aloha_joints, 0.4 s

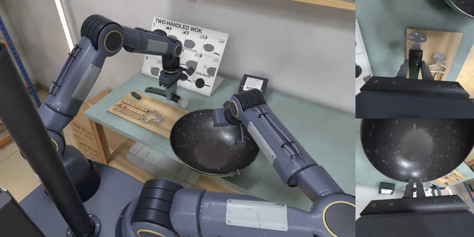R joints 72 52 100 121 -71 59 11, 446 -191 176, 44 37 -82, -64 77 0, 7. L joints -29 55 -29 69 4 63 98, 581 101 93, 0 0 -100, -100 2 0, 31. Torso joints 526. Base. Camera -153 -374 746, 63 38 -67, 52 -85 0
[-0.500, 0.956, -0.500, 1.205, 0.065, 1.108, 1.703, 0.29, 1.250, 0.902, 1.751, 2.105, -1.243, 1.034, 0.193, 0.06, 0.526, 0.000, 0.000, 0.000]

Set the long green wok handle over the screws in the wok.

[-0.467, 0.862, -0.416, 1.245, -0.010, 1.157, 1.361, 0.01, 1.250, 0.902, 1.750, 2.105, -1.243, 1.034, 0.193, 0.04, 0.526, 0.000, 0.000, 0.000]
